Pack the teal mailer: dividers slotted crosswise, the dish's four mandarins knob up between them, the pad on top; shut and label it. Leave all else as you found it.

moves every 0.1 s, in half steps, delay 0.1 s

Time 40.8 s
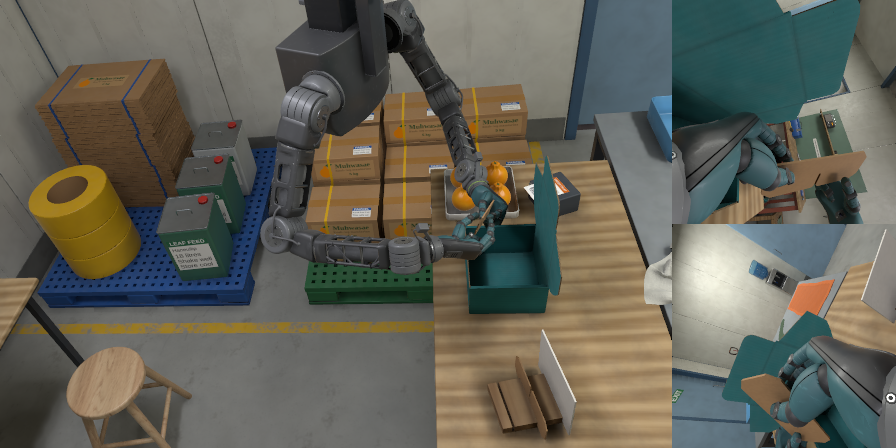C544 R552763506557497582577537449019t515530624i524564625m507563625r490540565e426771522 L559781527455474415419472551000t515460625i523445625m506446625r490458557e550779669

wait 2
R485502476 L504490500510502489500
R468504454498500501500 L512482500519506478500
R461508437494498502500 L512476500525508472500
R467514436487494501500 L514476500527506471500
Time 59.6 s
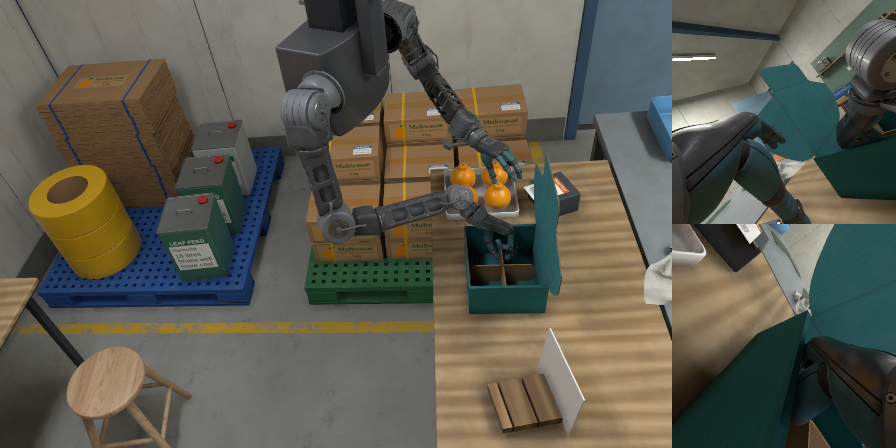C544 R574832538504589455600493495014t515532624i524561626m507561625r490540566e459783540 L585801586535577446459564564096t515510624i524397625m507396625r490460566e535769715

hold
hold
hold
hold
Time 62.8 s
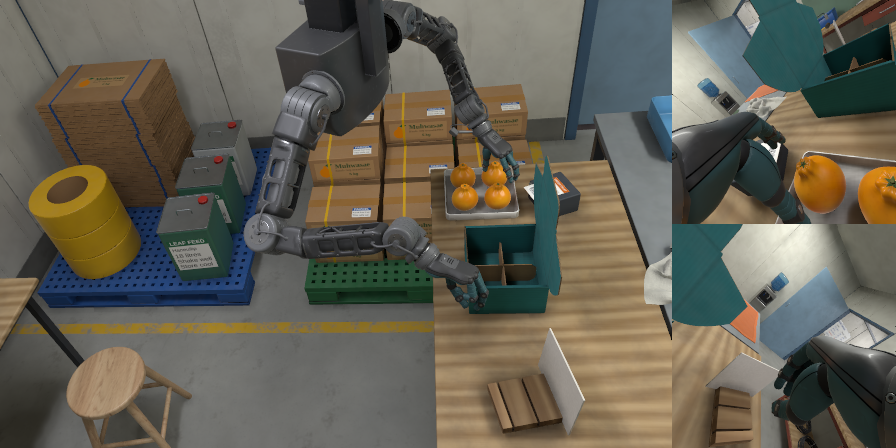C544 R538777457522591464588466467014t515532624i524561626m507561625r490540566e421756507 L586815609512598485438519576096t515509624i524397625m507396625r490460566e554752723

hold
L496512493
L488532481
L487550475
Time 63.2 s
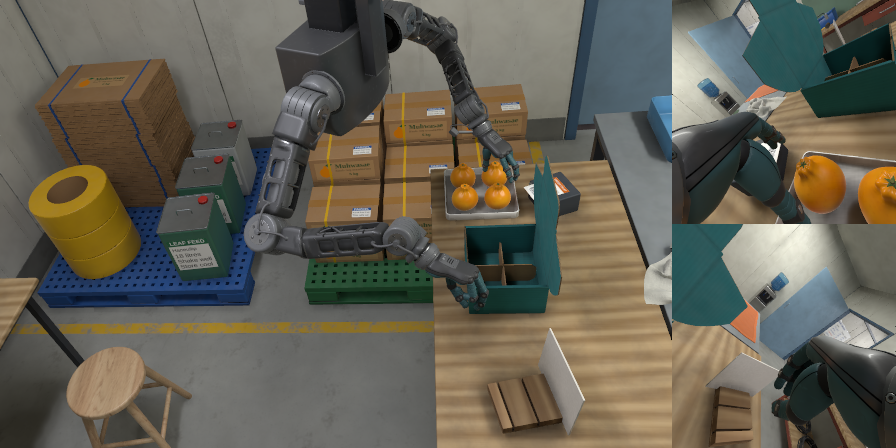C544 R538777457522591464588466467014t515532624i524561626m507561625r490540566e421756507 L585816609512598485438519576096t515509624i524397625m507396625r490460566e554752723

L492556479
L501554487
L505554490
L505544492
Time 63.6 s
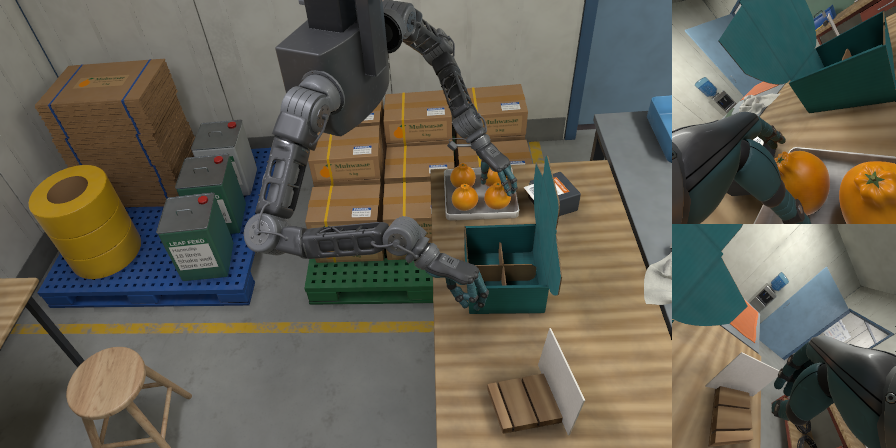C544 R538777457521591464588466467014t515532624i524561626m507561625r490540566e421756507 L584827605512598485438519576096t515509624i524397625m507396625r490460566e550760718

L502524496
hold
hold
hold
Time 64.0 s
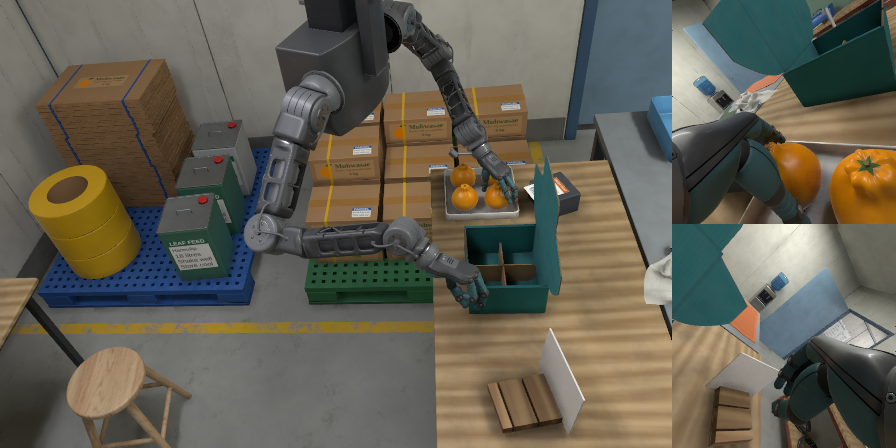C544 R538777457521591464588466467014t515532624i524561626m507561625r490540566e421756507 L584833604512598485438519576096t515509624i524397625m507396625r490460566e548763716

Lt500494501i500504500m500505500
hold
Li500504500m500505500
Lt500498500i500504500m500505500
Li500505500m500505500
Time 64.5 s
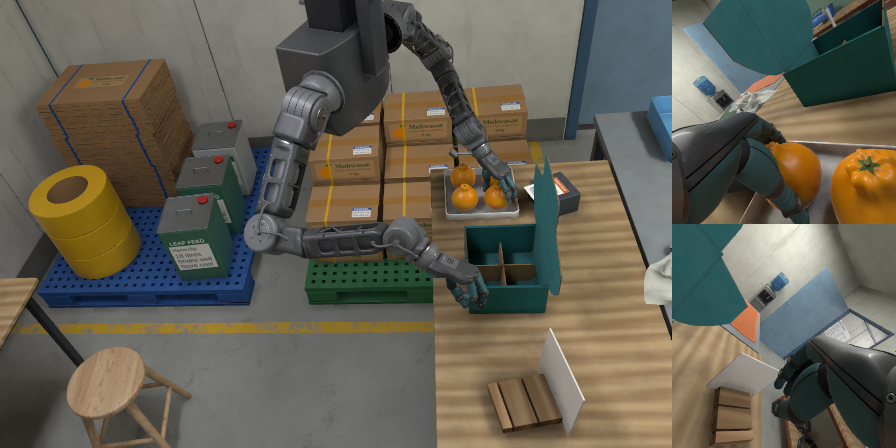C544 R538777457521591464588466467014t515532624i524561626m507561625r490540566e421756507 L584832604512598485438519576088t515504625i524402625m507401625r490460566e549763716

Lt500503499i500504500m500505500
Lt500506499i500504500m500505500
Li500504500m500505500
Li500504500m500505500
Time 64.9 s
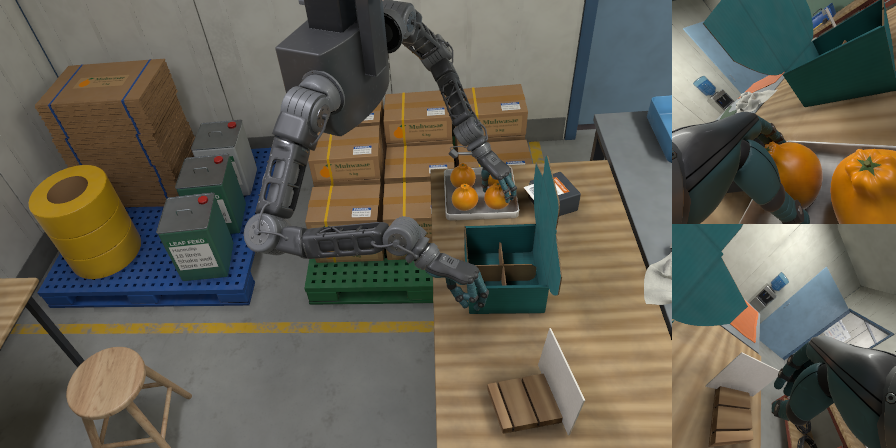C544 R538777457521591464588466467014t515532624i524561626m507561625r490540566e421756507 L584832604512598485438519576084t515506625i524407626m506408625r490460566e549763716

Li500499500m500505500
Lm500505500
Lt500499500i500501500m500501500
Lt500494501i500504500m500502499
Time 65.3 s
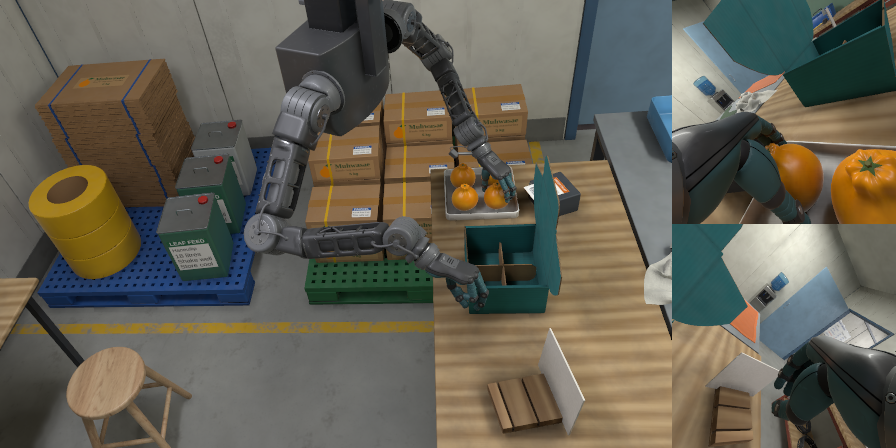C544 R538777457521591464588466467014t515532624i524561626m507561625r490540566e421756507 L584832604512598485438519576083t515508624i524408626m506413625r490460566e549763716

Lt500488502i500507500m500504499r500500497
Lt500482502i499510500m500508499
Lt500484502m500508499r500500497
Lt500484501i499509500m500509499r500500497
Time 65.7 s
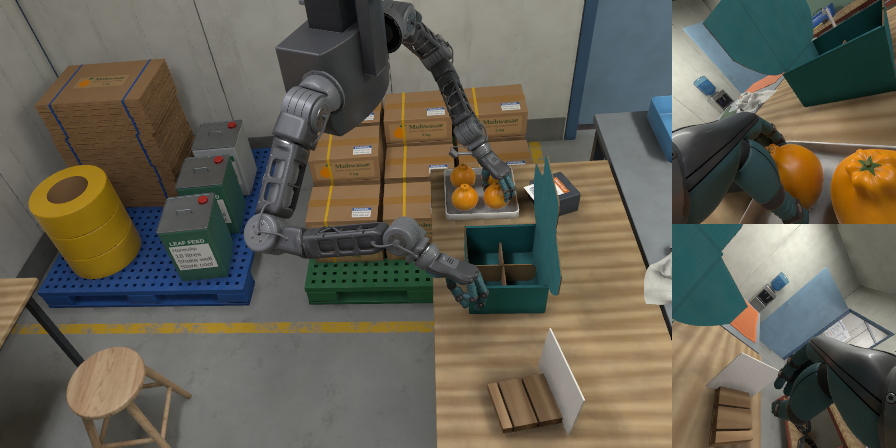C544 R538777457521591464588466467014t515532624i524561626m507561625r490540566e421756507 L584832604512598485438519576073t515502625i524413625m506415625r490459563e549763716

Lm500509499
Li500508500r500500497
Lr500499497
hold
L500482500e512490504
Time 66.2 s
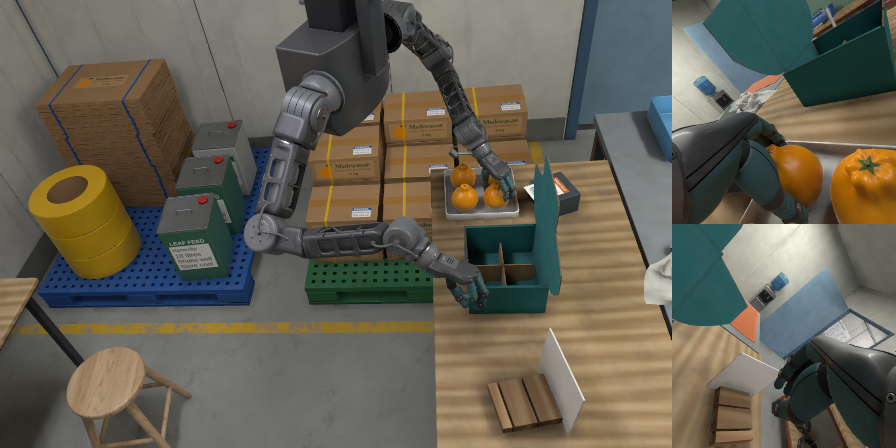C544 R538777457521591464588466467014t515532624i524561626m507561625r490540566e421756507 L584832604512598485438519576070t515501625i524414626m506416625r490459558e549763716

L502452499r500499498
L499428487
L494422471
L484426449500502500500
